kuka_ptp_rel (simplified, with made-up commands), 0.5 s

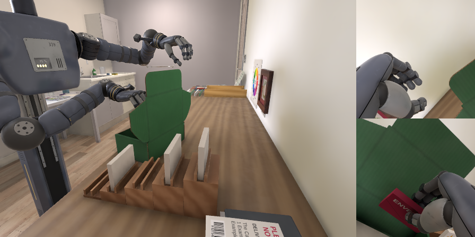R joints 37 0 -77 104 -39 -100 73, 499 81 136, 61 -8 -79, 78 -11 61, 7, tips 16 35 125, 21 57 126, 4 56 126, -13 55 121, -27 54 109. L joints 57 71 -46 126 43 -46 46, 568 242 328, 55 -18 -82, -78 25 -57, 22, tips 14 -28 124, 21 -65 126, 4 -65 126, -12 -66 122, -28 -68 109. Torso joints 720. Camera 860 -444 327, -40 86 -31, 91 41 -2

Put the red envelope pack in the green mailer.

R: PTP_REL {A1 0.19, A2 -1.54, A3 -0.82, A4 -2.99, A5 -1.14, A6 0.83, A7 1.23}
R: GRIP(0.0)
L: PTP_REL {A1 -0.06, A2 0.18, A3 0.01, A4 -0.10, A5 0.17, A6 0.27, A7 -0.08}
